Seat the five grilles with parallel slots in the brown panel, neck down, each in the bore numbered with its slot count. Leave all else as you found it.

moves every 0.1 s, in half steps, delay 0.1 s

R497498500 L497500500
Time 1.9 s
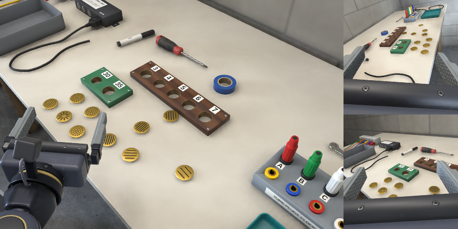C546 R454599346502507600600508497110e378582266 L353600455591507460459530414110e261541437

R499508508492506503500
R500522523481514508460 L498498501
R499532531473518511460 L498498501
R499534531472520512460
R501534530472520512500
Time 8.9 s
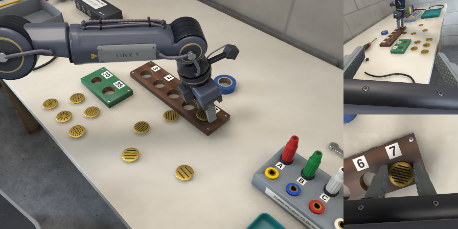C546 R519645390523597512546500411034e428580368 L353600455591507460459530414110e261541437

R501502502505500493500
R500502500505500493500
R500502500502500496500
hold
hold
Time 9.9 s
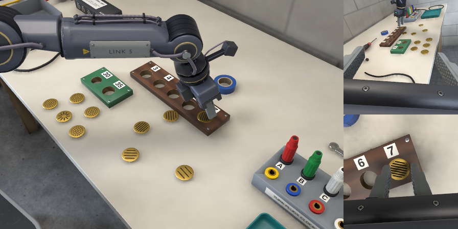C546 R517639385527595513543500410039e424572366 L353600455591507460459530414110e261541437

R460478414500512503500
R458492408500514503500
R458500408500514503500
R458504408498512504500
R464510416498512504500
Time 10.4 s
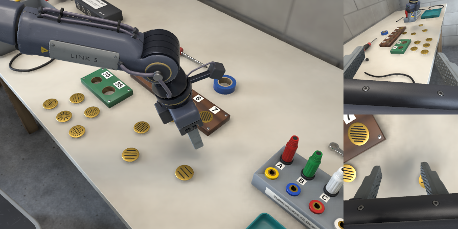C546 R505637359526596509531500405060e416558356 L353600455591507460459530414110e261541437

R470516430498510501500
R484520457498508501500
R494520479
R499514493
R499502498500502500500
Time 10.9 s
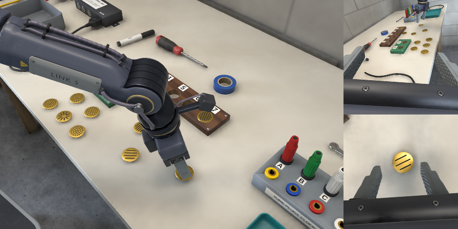C546 R503642351525597507526500403060e415556353 L353600455591507460459530414110e261541437

hold
R497496500500500500500
R499500498
R507516499
R516532500
R516536500
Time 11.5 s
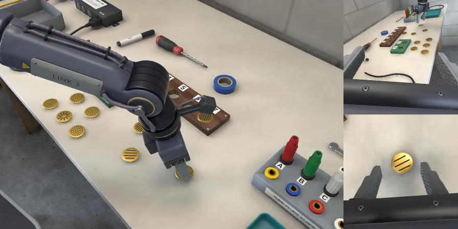C546 R504644351525597507526500403060e418559354 L353600455591507460459530414110e261541437

R507526499
R503514500
hold
hold
R497496500500500500470
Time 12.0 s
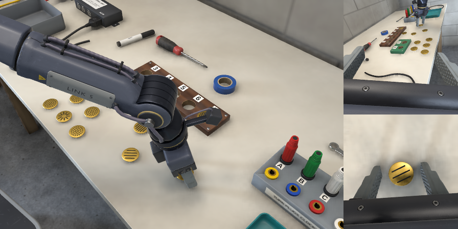C546 R506650351525597507526500403060e420561354 L353600455591507460459530414110e261541437

hold
hold
hold
hold
hold
hold
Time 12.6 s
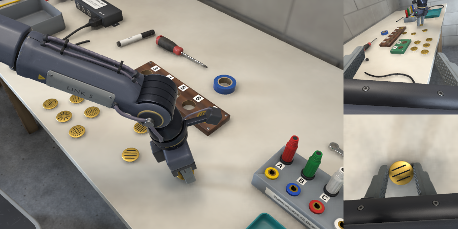C546 R506649351525597507526500403039e420561354 L353600455591507460459530414110e261541437

hold
R497474505500498500500
R490452516500494500500
R476446544500488500500
R465456571500482500500
R457470588500480500500
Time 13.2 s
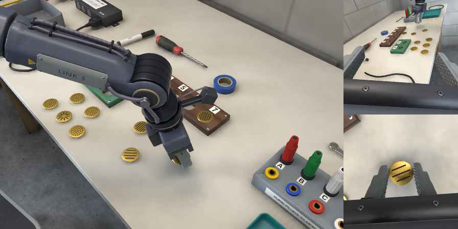C546 R502640360524597509534500406039e414555356 L353600455591507460459530414110e261541437

R454482590500480500500
R455486594500480500500
R456492593500480500500
R455496594500480500500
R454498593500478500500
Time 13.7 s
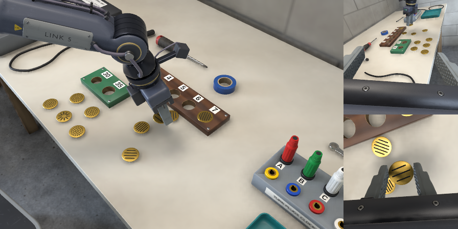C546 R490637386523597513551500414039e406551362 L353600455591507460459530414110e261541437

R455498592501480502500
R455500594501480502500
R455502594500480500500
R455502592500480500500
R457504585500480500500
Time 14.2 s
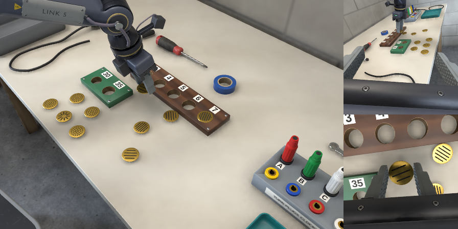C546 R478637412519597517567500426039e401551371 L353600455591507460459530414110e261541437

R461506577502482499500
R472508555502488499500
R484508531501494502500
R493506513501496502500
hold
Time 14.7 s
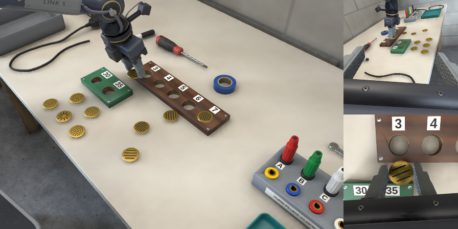C546 R472640425517597519574500433039e400552376 L353600455591507460459530414110e261541437

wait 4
R500498497
hold
hold
hold
R514502514495500504500
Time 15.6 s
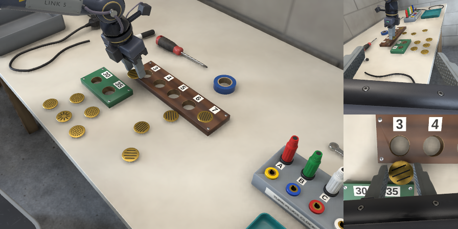C546 R472640425517597519574500433039e400553376 L353600455591507460459530414110e261541437

R528508532491500507500
R529518533489500509500
R525522526491502507500
R514520514
R504512505
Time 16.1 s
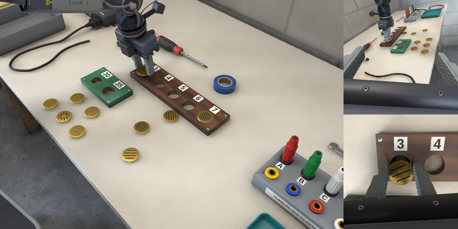C546 R479645432511599511574500432039e408566386 L353600455591507460459530414110e261541437

R500504500503500498500
R500502500506500495500
R500502500511500491500
R500502500511498489500
R499500498507500492500
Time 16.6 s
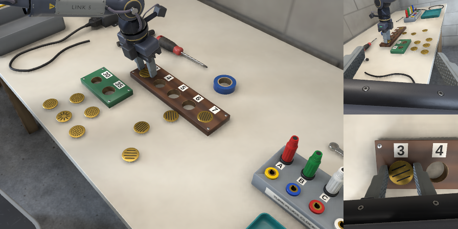C546 R479646433515597517574500433039e406562383 L353600455591507460459530414110e261541437

hold
R499500498500500500500
hold
R499500498500500500510
hold
hold
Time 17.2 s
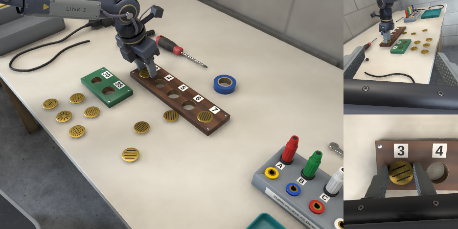C546 R479646433517597519574500433044e406562383 L353600455591507460459530414110e261541437

hold
hold
hold
R497474490500502500500
R496450475500504500512
R497450441502508499500
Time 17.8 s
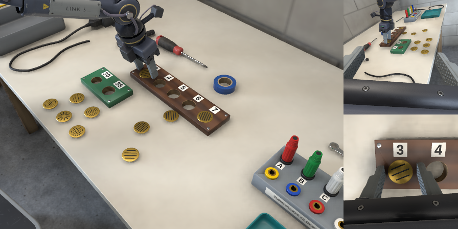C546 R479641430518597519573500431061e404559381 L353600455591507460459530414110e261541437

R495466410500514500500
R494480393500516500500
R494492390500514500500e488462436
R496500388500514500500
R494504390500516500500
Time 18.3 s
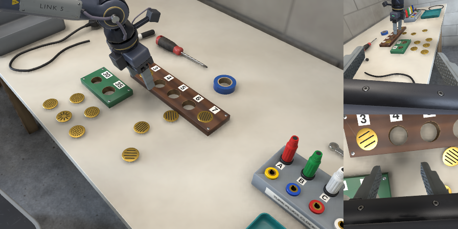C546 R478636406520596517564500423061e400547365 L353600455591507460459530414110e261541437

R495510397498516501500
R498514410498512501500
R502520438500510500500
R502520470500506500500
R501514492
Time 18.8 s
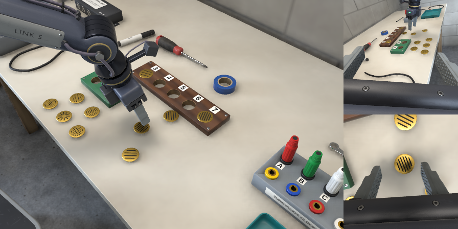C546 R477640383522597514555500416061e399545357 L353600455591507460459530414110e261541437

hold
hold
hold
R499498498
R499502498
R504518502
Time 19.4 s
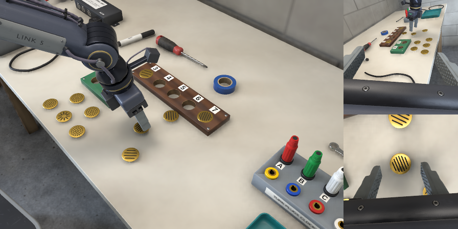C546 R477642383522597514554500416061e399545357 L353600455591507460459530414110e261541437

R508534507
R508536507
R507528505
hold
R500502500
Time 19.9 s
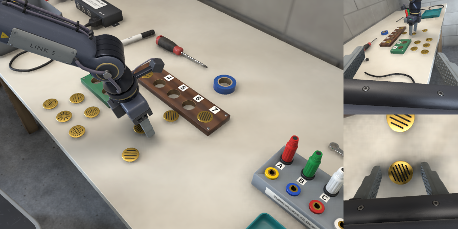C546 R479649384521597514554500416061e404549361 L353600455591507460459530414110e261541437

hold
R497500500500502500470
hold
R499498498
hold
hold
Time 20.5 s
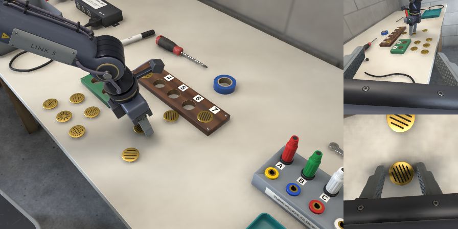C546 R479650384522597514554500416040e404549361 L353600455591507460459530414110e261541437

hold
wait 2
R500470500
R508444504
R532438518
R560452531
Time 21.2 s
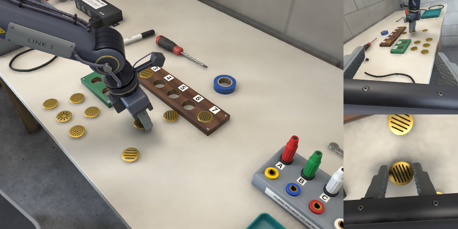C546 R481642385522597514554500416039e402548361 L353600455591507460459530414110e261541437

R577476539
R573500537
R555512528
R534512517
R513506507
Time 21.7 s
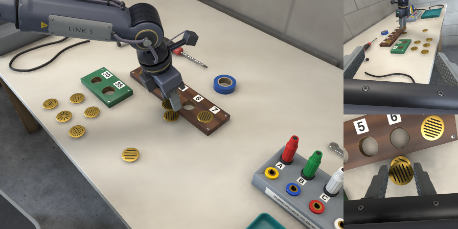C546 R499639394521597513554500416039e414560369 L353600455591507460459530414110e261541437

hold
R499498498502502499500
hold
R503498500500500500500
R519502511497500505500
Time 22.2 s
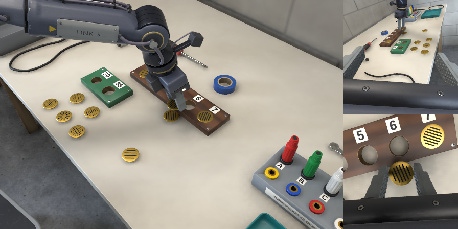C546 R500640395522597514553500415039e414561369 L353600455591507460459530414110e261541437

R535508521493500511500
R537516524493500511500
R531522519495500509500
R516518510497500505500
R505512503
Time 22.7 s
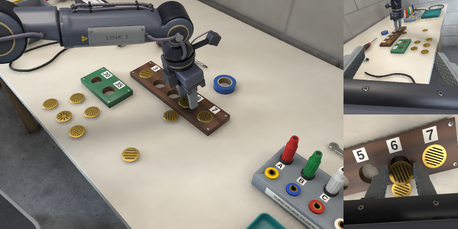C546 R508644400513599509553500415039e426580373 L353600455591507460459530414110e261541437

R501502502502500496500
R501502502504500492500
R501500502508500488500
R499502498509500485500
hold
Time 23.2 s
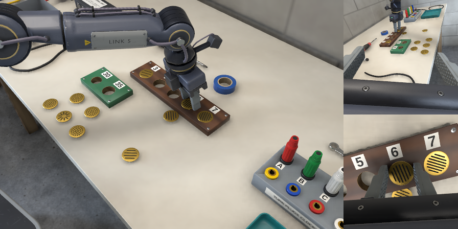C546 R509645401520597513553500415039e422574373 L353600455591507460459530414110e261541437

hold
R499498498
hold
R499498498502500499510
hold
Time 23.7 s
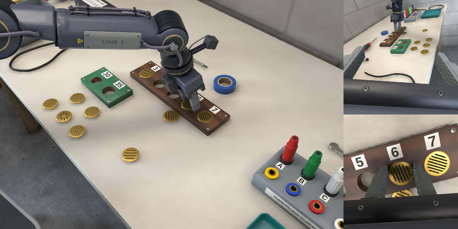C546 R509646401522597514553500415039e422573373 L353600455591507460459530414110e261541437

hold
hold
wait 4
R496496501
hold
hold
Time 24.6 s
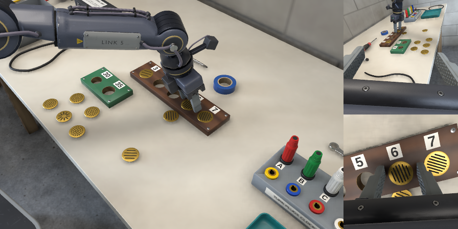C546 R509646401522596514553500415049e421572372 L353600455591507460459530414110e261541437

hold
R496476498500498500500
R491454495500494500511
R469450481500488500500
R444462468500482500500
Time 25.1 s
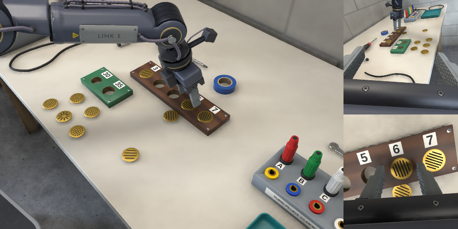C546 R504638398521596515559500419059e419567370 L353600455591507460459530414110e261541437

R436488464500480500500
R444512468500482500500
R465524482498486501500
R488522494498492501500
R499514498500496500500
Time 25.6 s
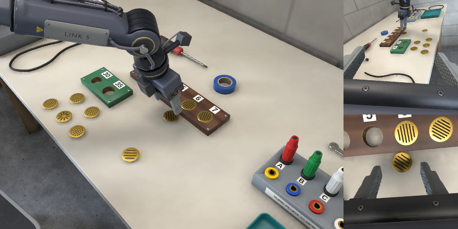C546 R495641393519597517568500427060e412557365 L353600455591507460459530414110e261541437

R499504498
hold
hold
R505518503
R511536507
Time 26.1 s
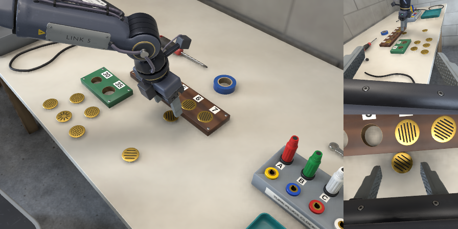C546 R495643393519596518569500427060e413558365 L353600455591507460459530414110e261541437

R509538508
R507526505
R504512502500500500500
hold
hold
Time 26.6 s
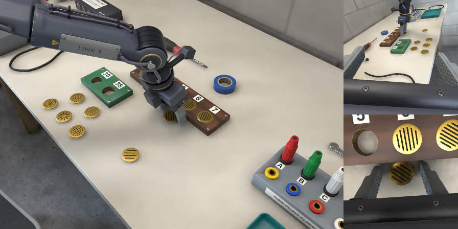C546 R497650395519597518569500427060e416562367 L353600455591507460459530414110e261541437

R497498500500500500470
hold
R499498498
hold
hold
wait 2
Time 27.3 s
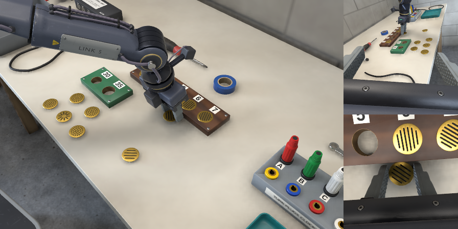C546 R497650394519597518569500427039e416562367 L353600455591507460459530414110e261541437

hold
R492472499500502500500
R482450504500506500500
R473450527500510500500
R468468550500514500500
R476482550500512500500
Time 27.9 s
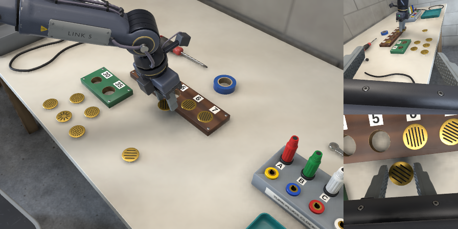C546 R492641400520597516563500422039e410557369 L353600455591507460459530414110e261541437

R486494534500508500500
R492498516
hold
hold
hold
R518502514497500505500
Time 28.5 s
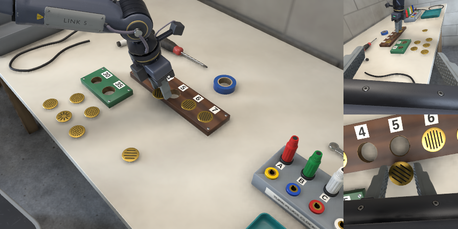C546 R490640405520597516560500420039e408557372 L353600455591507460459530414110e261541437

R535506525492500509500
R535518528490500510500
R527522522493500508500
R516518510498500504500
R505510503
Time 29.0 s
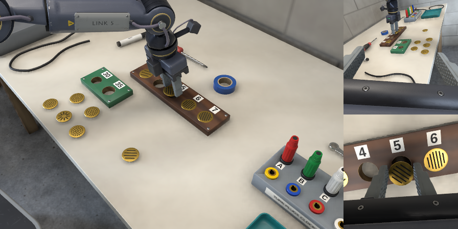C546 R498644411513599509560500420039e419573378 L353600455591507460459530414110e261541437

R501504502503500498500
R501502502505500493500
R500500500507500489500
R497502500510500487500
hold
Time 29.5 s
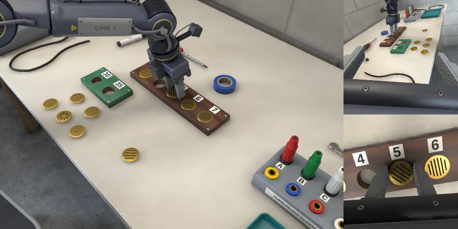C546 R499646411518597514560500420039e416568377 L353600455591507460459530414110e261541437

hold
hold
R499498498502500499510
hold
hold
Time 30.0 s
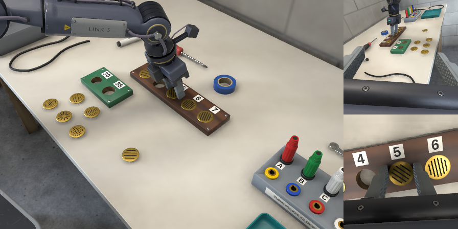C546 R499646411521596516560500420047e416567377 L353600455591507460459530414110e261541437

hold
hold
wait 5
R495476491
R488454479500502500511
R474452454500506500500
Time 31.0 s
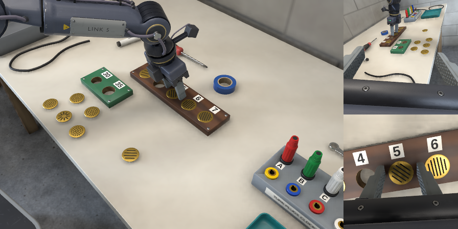C546 R499643410521596516560500420049e414564375 L353600455591507460459530414110e261541437

R460466430500508500500
R453478415500508500500
R449488410498508501500
R449496410498508501500
R448500409500510500500e464456439
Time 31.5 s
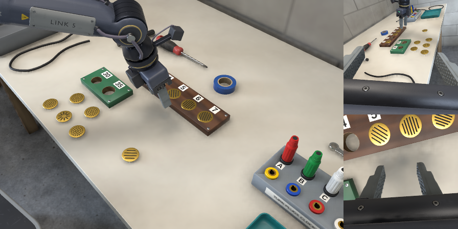C546 R487636390522597514554500416049e403548362 L353600455591507460459530414110e261541437

R449504410500510500500
R451506412498508501500
R455510421498508501500
R461514429500508500500
R478518453
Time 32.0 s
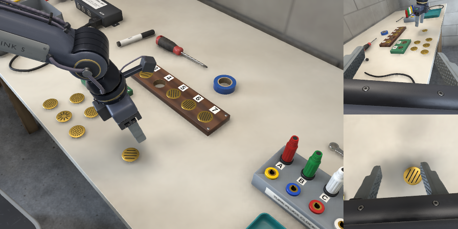C546 R474638367523596512547500412060e394540347 L353600455591507460459530414110e261541437

R493520478498502501500
R498512494498502501500
R499502498
hold
hold
R504518502
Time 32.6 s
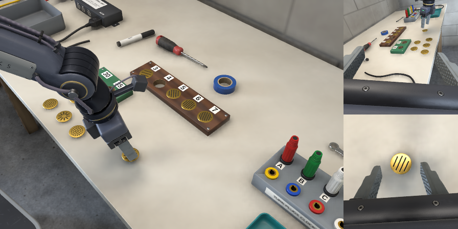C546 R472642362523597512545500411060e395541347 L353600455591507460459530414110e261541437

R509536505
R511536504
R507526502
R503514500
hold
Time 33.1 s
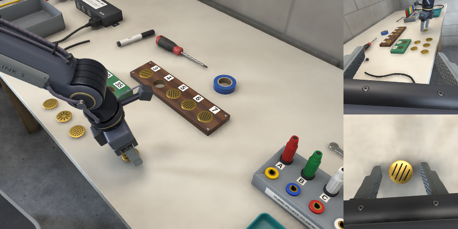C546 R475650363523597511545500411060e400544351 L353600455591507460459530414110e261541437

hold
R497498500502500499470
hold
R499498498500500500500
hold
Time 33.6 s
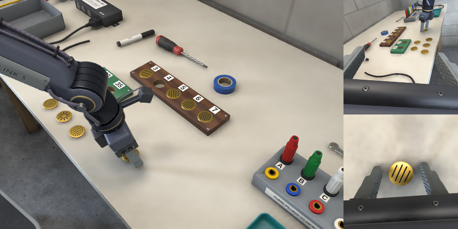C546 R475650363523596512545500411051e400544350 L353600455591507460459530414110e261541437

hold
hold
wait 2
R498476504
R499452511500498500500
R503444536500492500500
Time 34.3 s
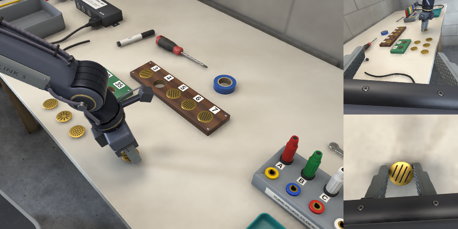C546 R475646364523597512545500411039e398543350 L353600455591507460459530414110e261541437

R507454563500488500500
R510468584500488500500
R510480594500486500500
R509492595500486500500
R510498594502486499500
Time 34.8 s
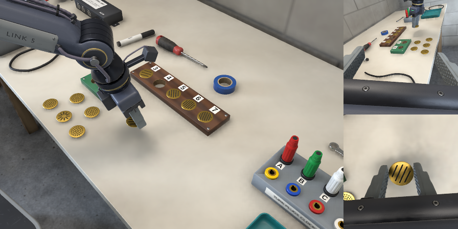C546 R478637384522597514555500417039e398545359 L353600455591507460459530414110e261541437

R510500594502486499500
R511502591500488500500
R508506588500488500500
R506508572502490499500
R505508552502492499500
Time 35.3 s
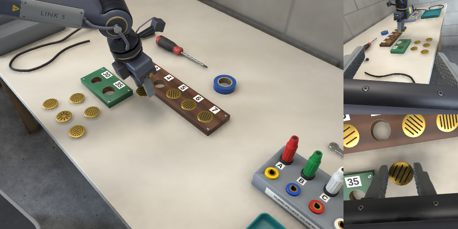C546 R481639411520597517566500424039e403552372 L353600455591507460459530414110e261541437

R502508529
R500506513
R500500503502498499500
hold
hold
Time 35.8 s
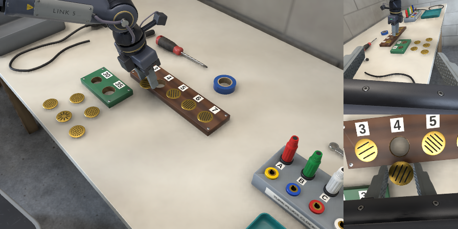C546 R481640415520596518567500426039e404554374 L353600455591507460459530414110e261541437

R516502513497500505500
R532508528490500510500
R534518530490500510500
R527520525492500509500
R513516513
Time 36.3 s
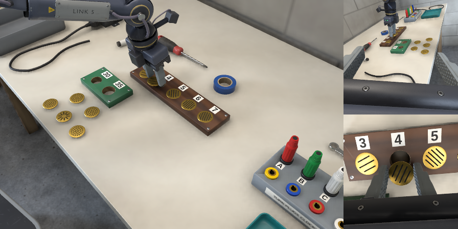C546 R488643421512599511567500426039e412567382 L353600455591507460459530414110e261541437

R504512505
R501504502505500496500
R501502502505500493500
R500500500510500490500
R499500498511500489500
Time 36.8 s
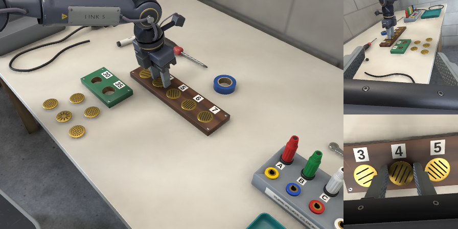C546 R489646422515598513567500426039e412566381 L353600455591507460459530414110e261541437

R499500498507500492500
hold
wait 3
R499498498500500500510
hold
hold
